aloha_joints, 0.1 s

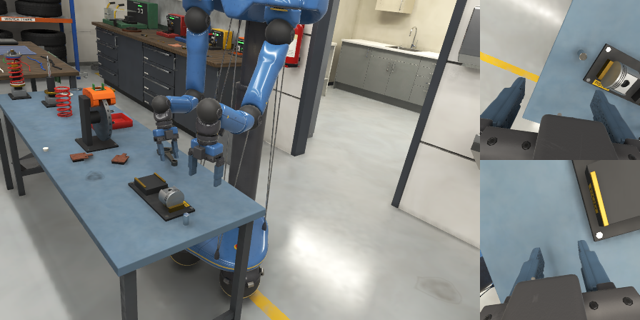R joints -15 -7 112 17 -94 -50, 399 -61 91, 9 33 -94, 93 -37 -4, 50. L joints 9 30 85 0 -115 -9, 592 293 203, 0 0 -100, 0 -100 0, 94. Torso joints 698. Base. Camera 1404 938 753, -76 -49 -42, -57 81 10
[0.150, 0.527, 1.476, 0.001, -2.004, -0.150, 1.00, -0.267, -0.123, 1.946, 0.298, -1.636, -0.874, 0.53, 0.698, 0.000, 0.000, 0.000]

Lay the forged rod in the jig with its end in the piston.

[0.150, 0.527, 1.476, 0.000, -2.004, -0.150, 1.00, -0.228, -0.241, 2.044, 0.201, -1.695, -0.898, 0.53, 0.698, 0.000, 0.000, 0.000]
